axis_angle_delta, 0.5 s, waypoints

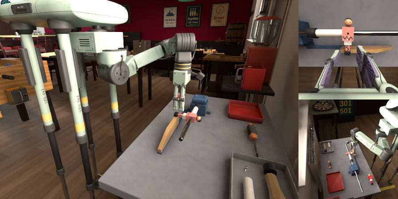R 546 13 899, 0 0 -100, -1 -100 0, 47. Base. Camera 700 -638 1177, -39 85 -36, 91 41 -1

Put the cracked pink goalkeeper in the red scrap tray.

position: 0.2 -0.2 -3.4; rotation: 0.21 0.86 0.46 0.3
base: 0.0 0.0 0.0
